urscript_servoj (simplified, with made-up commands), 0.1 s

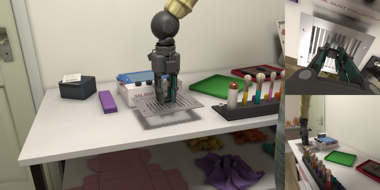R joints 139 2 40 118 -46 -39 84, 568 73 80, 0 0 -100, -23 -97 0, 28. Torso joints 531. Base. Camera -53 512 387, 81 -46 -37, -50 -86 -4
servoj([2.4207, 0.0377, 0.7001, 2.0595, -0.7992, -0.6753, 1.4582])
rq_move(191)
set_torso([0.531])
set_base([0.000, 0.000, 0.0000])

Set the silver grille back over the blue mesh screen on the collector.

servoj([2.4448, 0.0904, 0.7352, 2.0271, -0.7663, -0.7670, 1.4104])
rq_move(210)
set_torso([0.532])
